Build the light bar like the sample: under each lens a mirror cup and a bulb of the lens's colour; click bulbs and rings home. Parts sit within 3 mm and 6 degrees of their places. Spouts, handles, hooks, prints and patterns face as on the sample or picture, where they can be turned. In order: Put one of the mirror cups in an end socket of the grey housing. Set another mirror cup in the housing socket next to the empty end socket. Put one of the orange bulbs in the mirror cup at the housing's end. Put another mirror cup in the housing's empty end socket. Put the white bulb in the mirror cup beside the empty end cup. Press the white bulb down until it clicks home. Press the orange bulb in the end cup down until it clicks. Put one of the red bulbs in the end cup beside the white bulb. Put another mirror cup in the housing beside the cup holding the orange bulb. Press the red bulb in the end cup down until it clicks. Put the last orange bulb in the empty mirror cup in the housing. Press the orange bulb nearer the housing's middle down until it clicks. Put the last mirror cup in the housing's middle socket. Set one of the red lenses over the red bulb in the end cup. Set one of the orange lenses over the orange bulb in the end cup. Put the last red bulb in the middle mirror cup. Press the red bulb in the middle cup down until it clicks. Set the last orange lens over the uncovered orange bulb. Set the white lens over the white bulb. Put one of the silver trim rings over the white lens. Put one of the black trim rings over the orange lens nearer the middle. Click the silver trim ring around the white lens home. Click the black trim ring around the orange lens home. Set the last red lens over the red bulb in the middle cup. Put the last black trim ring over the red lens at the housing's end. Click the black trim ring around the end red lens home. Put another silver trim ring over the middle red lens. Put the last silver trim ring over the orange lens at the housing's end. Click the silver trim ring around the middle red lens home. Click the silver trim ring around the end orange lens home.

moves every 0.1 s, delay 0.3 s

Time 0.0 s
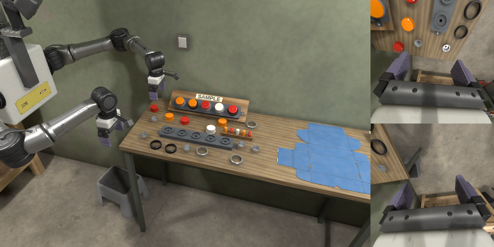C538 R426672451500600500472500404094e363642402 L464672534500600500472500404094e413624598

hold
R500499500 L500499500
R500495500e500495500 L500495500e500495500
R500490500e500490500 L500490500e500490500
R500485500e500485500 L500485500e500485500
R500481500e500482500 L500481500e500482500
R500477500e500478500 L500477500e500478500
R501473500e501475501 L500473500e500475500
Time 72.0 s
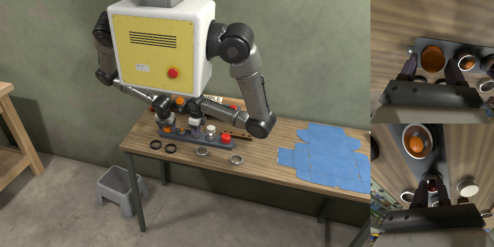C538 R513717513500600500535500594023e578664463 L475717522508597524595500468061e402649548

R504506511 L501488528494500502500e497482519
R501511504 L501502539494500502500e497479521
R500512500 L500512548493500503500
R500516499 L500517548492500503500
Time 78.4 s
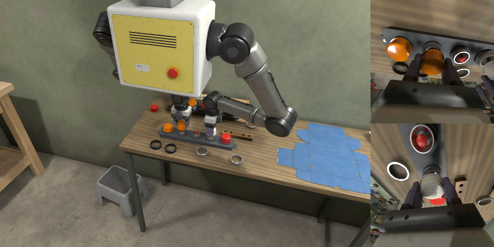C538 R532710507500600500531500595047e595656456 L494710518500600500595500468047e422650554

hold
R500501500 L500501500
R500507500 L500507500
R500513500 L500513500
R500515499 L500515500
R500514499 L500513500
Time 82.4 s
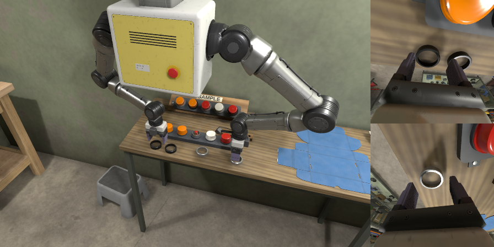C538 R560719473500600500532500595071e615630431 L463721500500600500595500468071e398650544

L500500500
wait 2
R499509500 L500509500
R499516501 L500516500
R499515500 L499515500
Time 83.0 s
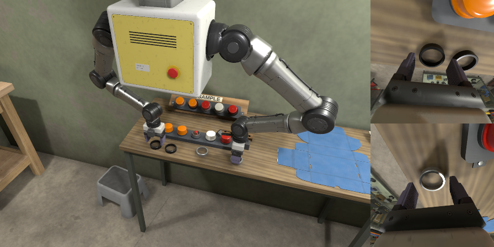C538 R561722472500600500532500595071e615631430 L461721500500600500595500468071e396650543

R500508500 L500508500499499500500
R501504500
L500501500
hold
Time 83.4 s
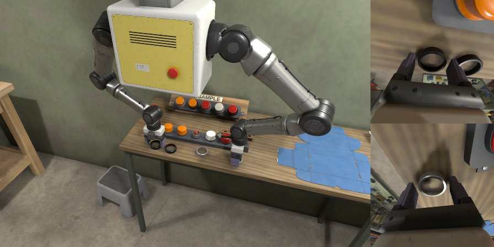C538 R560726472500600500532500595071e613633431 L461726500500600500595500468071e397651542

hold
R500500500500500500482 L501500500500500500483
hold
L500500500
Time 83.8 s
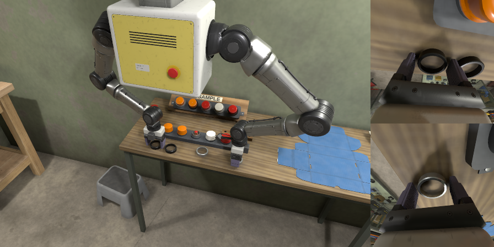C538 R560727472500600500532500595071e613634431 L461727500500600499595500469071e397651542

hold
hold
hold
R500498500500500500493 L500499500
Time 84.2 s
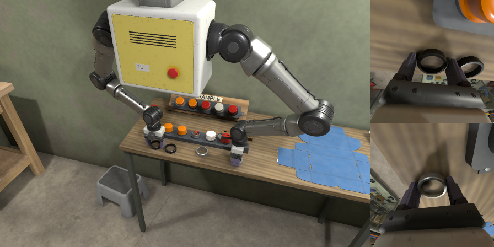C538 R560727472500600500532500595059e613634431 L461727500500600499595500469064e397651542

R499490501500500500504 L501492500500500500493e502498505
R498480503 L503483502500500500504
R493469511 L510472506
R485463519 L519466510
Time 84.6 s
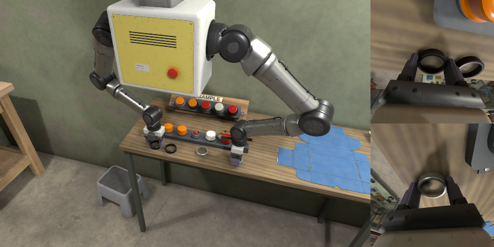C538 R560727472500600500532500595059e613634431 L461727500500600499595500469059e397651542

R476469530e496513517 L529469515
R470479538 L536477520
R467489543 L541484523e535500516
R465494544 L543489523e538500516
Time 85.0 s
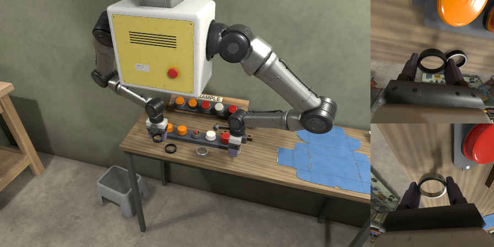C538 R556714477500600500532500595059e615632432 L466715502500600499595500469059e398650545

R467496542 L542493521e536499512
R469497540 L538496520
R475500532 L530500516
R481502524501500501500 L521504512
